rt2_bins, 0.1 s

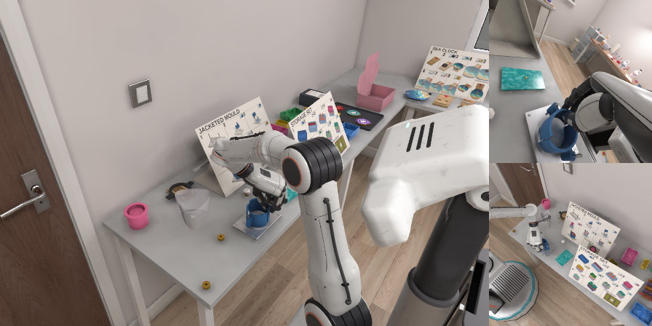R 445 -313 76, -4 -5 -100, -77 -63 7, 0, tips 22 55 176, 34 73 178, 9 74 177, -14 61 79, -31 59 72. Base. Camera -31 475 879, 50 -66 -56, -80 -61 1

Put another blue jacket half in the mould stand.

0 128 127 126 128 128 128 255 128 128 128 128 128 128 128 128 128 128 128 128 128 128 128 128 128 128
